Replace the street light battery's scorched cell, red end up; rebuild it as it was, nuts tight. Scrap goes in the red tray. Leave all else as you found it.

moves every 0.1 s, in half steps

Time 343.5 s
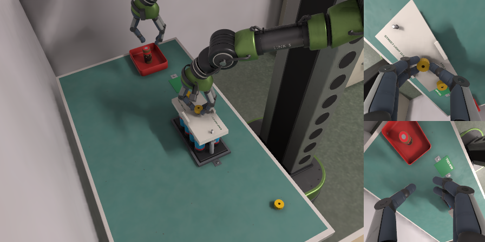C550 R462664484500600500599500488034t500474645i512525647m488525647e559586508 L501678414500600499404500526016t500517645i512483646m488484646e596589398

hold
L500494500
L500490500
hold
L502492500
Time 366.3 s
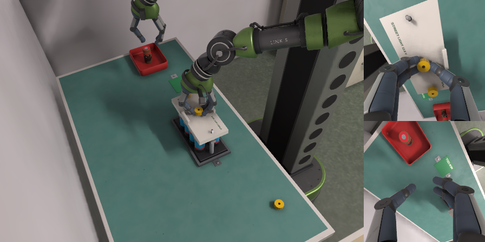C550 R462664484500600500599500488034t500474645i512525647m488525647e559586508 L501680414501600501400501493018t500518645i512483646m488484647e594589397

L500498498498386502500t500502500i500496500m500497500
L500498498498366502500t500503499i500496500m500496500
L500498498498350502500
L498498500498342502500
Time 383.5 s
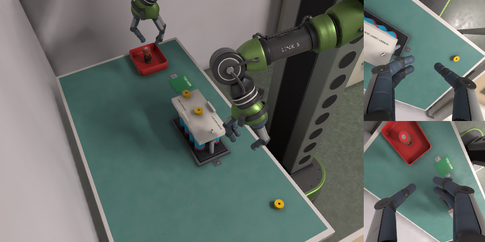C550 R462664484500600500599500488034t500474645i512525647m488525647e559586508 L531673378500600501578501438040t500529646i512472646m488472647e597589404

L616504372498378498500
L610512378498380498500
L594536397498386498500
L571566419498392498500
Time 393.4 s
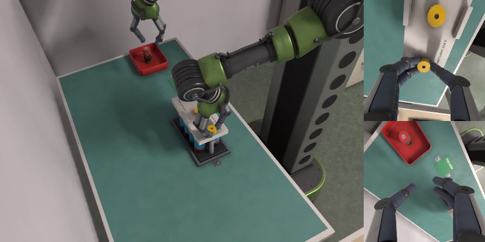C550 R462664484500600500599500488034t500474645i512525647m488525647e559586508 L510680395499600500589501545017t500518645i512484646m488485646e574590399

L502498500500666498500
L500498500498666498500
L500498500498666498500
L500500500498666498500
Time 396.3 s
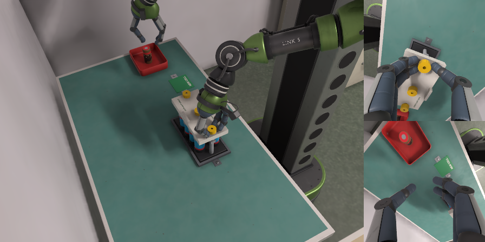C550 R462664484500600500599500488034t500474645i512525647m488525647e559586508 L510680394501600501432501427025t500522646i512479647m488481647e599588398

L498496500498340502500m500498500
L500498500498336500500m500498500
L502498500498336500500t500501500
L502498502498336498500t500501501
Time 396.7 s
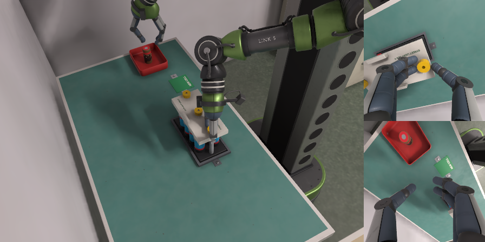C550 R462664484500600500599500488034t500474645i512525647m488525647e559586508 L510680394499600501511501401027t500523645i512478647m488478647e587590399

L502498502500336498500
L502496502500336498500
L504498502502336498500
L504498502502336498500
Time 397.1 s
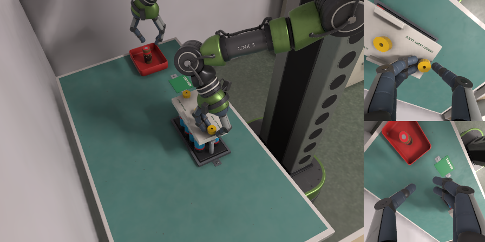C550 R462664484500600500599500488034t500474645i512525647m488525647e559586508 L510680395498600500583501444028t500524646i512478647m488478647e575590400

L502498502502336498500
L502498502502336496500
L502498502502336498500
L502498502500336498500
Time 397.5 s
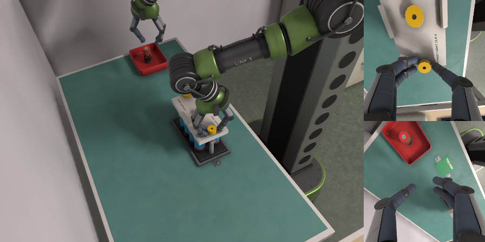C550 R462664484500600500599500488034t500474645i512525647m488525647e559586508 L510680395499600500596501528028t500524646i512478647m488478647e572590399

L502498502500336498500
L502498502502336498500
L502498502502336500500
L502498502502336500500
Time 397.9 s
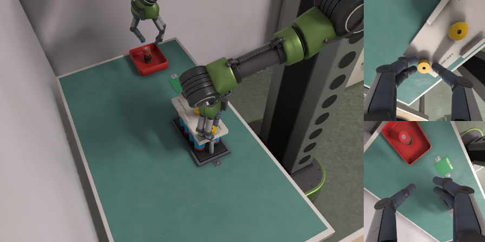C550 R462664484500600500599500488034t500474645i512525647m488525647e559586508 L510680395500600499540501592028t500524646i512478647m488478647e579590400

L502498502502336500500
L502498502502336500500
L502498500500336502500
L500498500500342502500
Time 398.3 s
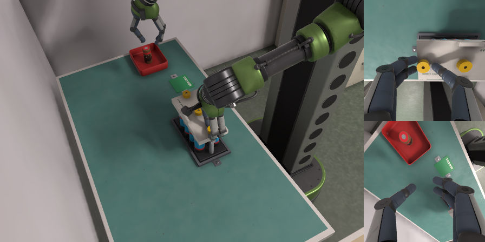C550 R462664484500600500599500488034t500474645i512525647m488525647e559586508 L510680395501600500465501594028t500524646i512478647m488478647e592589403

L500498500500354502500
L500498500498368502500
L500498500498386504500
L498498500498400504500
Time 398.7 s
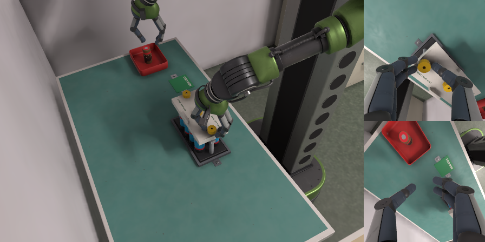C550 R462664484500600500599500488034t500474645i512525647m488525647e559586508 L510680395502600500409502542028t500524646i512478647m488478647e602588404

L498498502500422506500
L496496502500448504500
hold
hold
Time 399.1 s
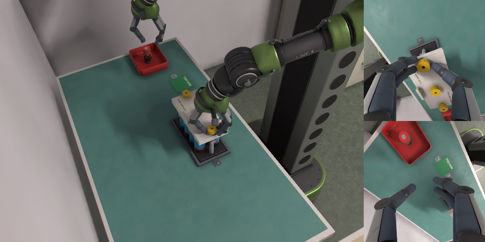C550 R462664484500600500599500488034t500474645i512525647m488525647e559586508 L509680395500600500400500502028t500524646i512478647m488478647e604587402

hold
hold
hold
L502500500500502500500t500494500i500505500m500505500
L502500502500506500500
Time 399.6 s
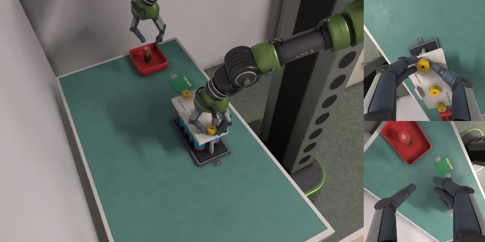C550 R462664484500600500599500488034t500474645i512525647m488525647e559586508 L509680395500600500400500500028t500523646i512478647m488478647e604587402

L502500502500510500500t500494500i500505500m500505500
L502500502500516500500t500495500i500505500m500505500
L502500500500536500500t500496498i500503499m500502499
L502500500500558500500t500492497i500506498m500505498
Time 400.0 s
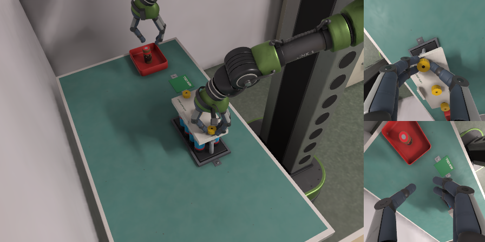C550 R462664484500600500599500488034t500474645i512525647m488525647e559586508 L509680395500600500400500506019t500518646i512482647m488482647e604587403

L502500502500582500500
L500500502502600502500t500492497
L502500504502620502500t500491496i500505498m500505498
L500498502502638502500t500490496i500506498
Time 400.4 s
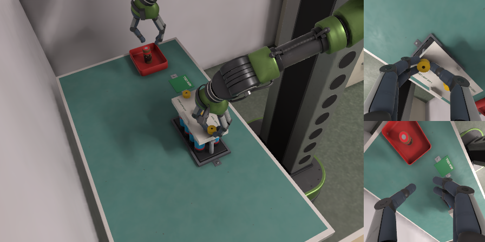C550 R462664484500600500599500488034t500474645i512525647m488525647e559586508 L510680395501600499415501553017t500518645i512483646m488483646e600588405

L502498502502652502500t500490496m500506498
L502498502502660500500
L502498502502662500500
L502498500502662498500i500507497
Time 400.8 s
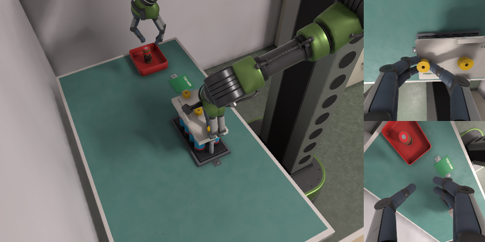C550 R462664484500600500599500488034t500474645i512525647m488525647e559586508 L510680395499600498481501598017t500517645i512483646m488483646e589590403

L502498500502662498500
L502498500502662498500
L502498500500662496500
L502498500500664496500
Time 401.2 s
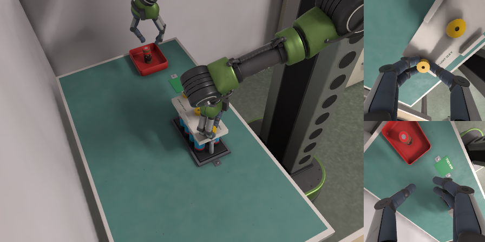C550 R462664484500600500599500488034t500474645i512525647m488525647e559586508 L510680395498600500562501579017t500517645i512483646m488483646e577590399

L502498500500664498500
L500498498500664498500
L500498498498662498500
L500498498498662498500
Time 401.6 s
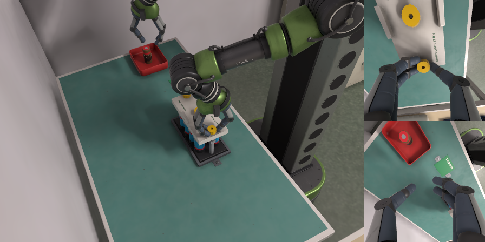C550 R462664484500600500599500488034t500474645i512525647m488525647e559586508 L510680395499600501600501504017t500517645i512483646m488483646e572590399

L500498500498664500500
L498498500498664500500
L498498500496664500500
L498498500496664500500
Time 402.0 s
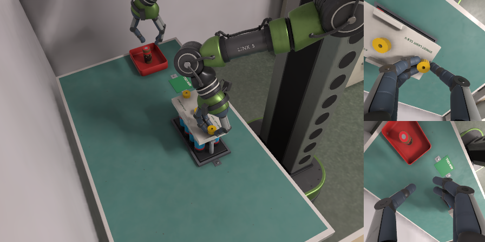C550 R462664484500600500599500488034t500474645i512525647m488525647e559586508 L510680394500600502576501435017t500517645i512484646m488483646e577590400

L498498500498666502500
L498498500498666502500
L498498502498664502500
L498498502498662504500
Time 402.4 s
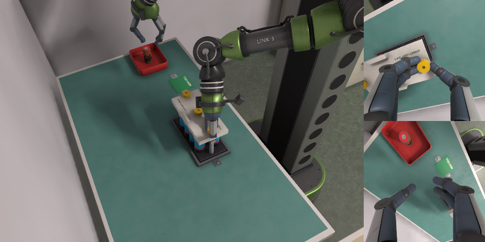C550 R462664484500600500599500488034t500474645i512525647m488525647e559586508 L510681394501600501488501401017t500518645i512484646m488484646e589590399

L498498502498656504500
L500498502500646504500
L500498504500632504500
L500498502500616504500
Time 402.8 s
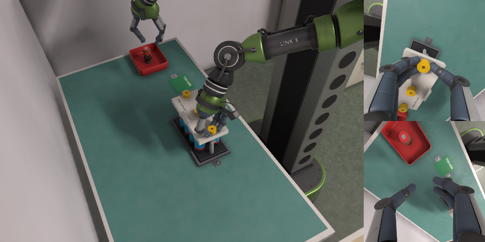C550 R462664484500600500599500488034t500474645i512525647m488525647e559586508 L510681395502600501421503438017t500518645i512484646m488484646e600588398

L500498502500602506500
L498496502500574506500
L498496500500544506500
hold
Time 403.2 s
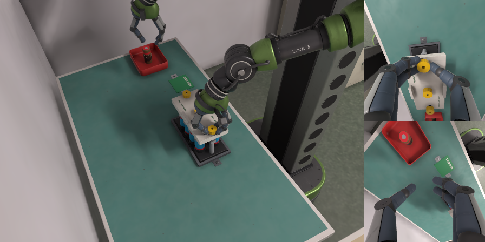C550 R462664484500600500599500488034t500474645i512525647m488525647e559586508 L510680395502600500403502477017t500518645i512484646m488484646e604587401

Lt500492498i500504499m500504499
Lt500494498m500504499
hold
hold
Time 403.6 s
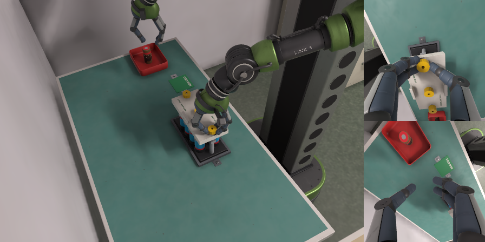C550 R462664484500600500599500488034t500474645i512525647m488525647e559586508 L510680395500600500402500482017t500517645i512483646m488483646e604587401

L500498500500484500500t500498499i500502499m500502499
L502500500500460500500t500501500i500499500m500499500
L502500500500432500500t500502500i500498500m500498500
L502500500498410500500t500503500i500497500m500497500
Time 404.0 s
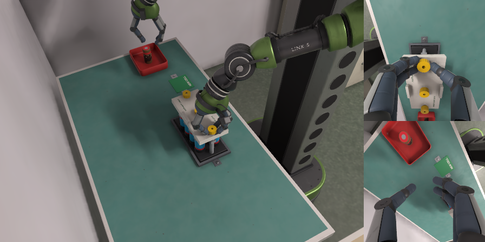C550 R462664484500600500599500488034t500474645i512525647m488525647e559586508 L510680395501600501408501461021t500520645i512481646m488481646e604587400

L500498498498392500500i500497500m500497500
L500498498498372502500t500501500
L498496498498356502500
L498498498498344502500
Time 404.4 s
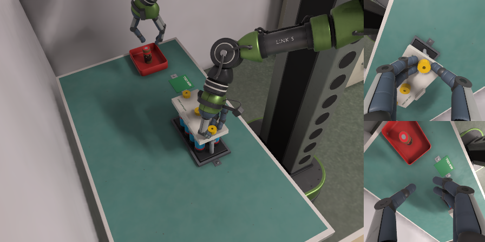C550 R462664484500600500599500488034t500474645i512525647m488525647e559586508 L510680395501600501452501413025t500521645i512479646m488479647e597589398

L500498498496338502500
L500498500498336500500t500501500
L502498502498334498500i500499500m500499500
L504498502500334498500t500502500
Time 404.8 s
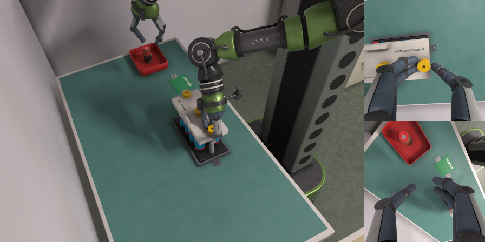C550 R462664484500600500599500488034t500474645i512525647m488525647e559586508 L510680394499600500536501407027t500522645i512479646m488478647e584590400

L504498502500336498500
L504498502500336498500
L504498502502336498500
L504498502502336498500
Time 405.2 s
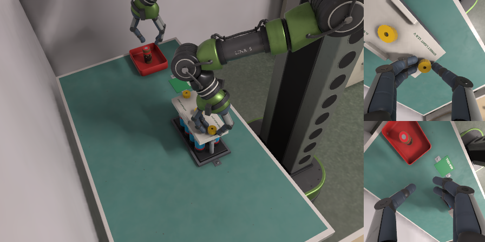C550 R462664484500600500599500488034t500474645i512525647m488525647e559586508 L510680395498600500595502468028t500523645i512478646m488478647e574590400

L502498502502336498500
L502498502502336498500
L502498502502336498500
L502498502502336498500
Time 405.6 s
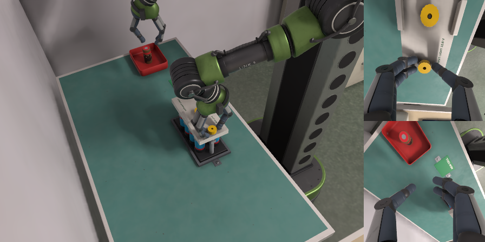C550 R462664484500600500599500488034t500474645i512525647m488525647e559586508 L510681395499600499590501543028t500523645i512478646m488478647e573590399

L502498502502336498500
L502498502502336498500
L502498502502336500500
L502498502502336500500
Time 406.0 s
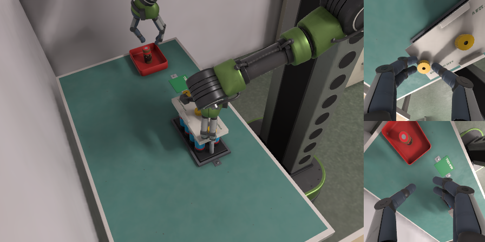C550 R462664484500600500599500488034t500474645i512525647m488525647e559586508 L510681395500600499515501599028t500523645i512478646m488478647e581590400

L502498502502336500500
L500498500500336502500
L500498500500340502500
L500498500500352502500
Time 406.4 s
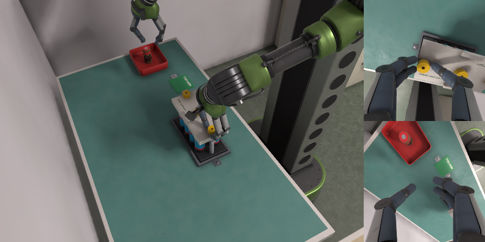C550 R462664484500600500599500488034t500474645i512525647m488525647e559586508 L510680395501600500434501575028t500523645i512478646m488478647e594589404

L502498500500364502500
L500498500498380504500
L500498500498396504500
L498498502500412504500
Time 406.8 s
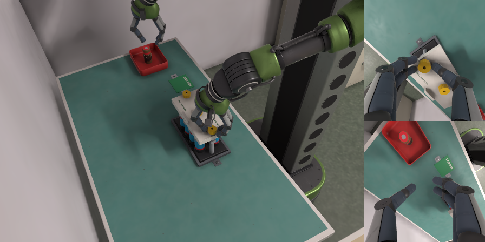C550 R462664484500600500599500488034t500474645i512525647m488525647e559586508 L510681395502600499404502526028t500523645i512478646m488478647e603587404

L496496502500440504500
hold
hold
hold
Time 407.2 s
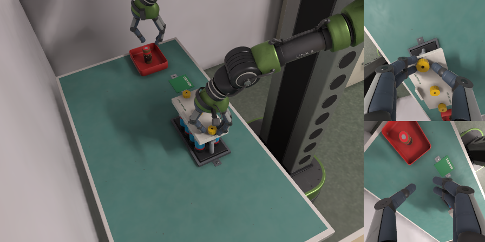C550 R462664484500600500599500488034t500474645i512525647m488525647e559586508 L509680395500600500400500501028t500523645i512478646m488478647e604587402

hold
hold
L502500500500502500500t500496500i500504500m500505500
L502500500500504500500
L502500500500508500500t500496500i500504500m500505500
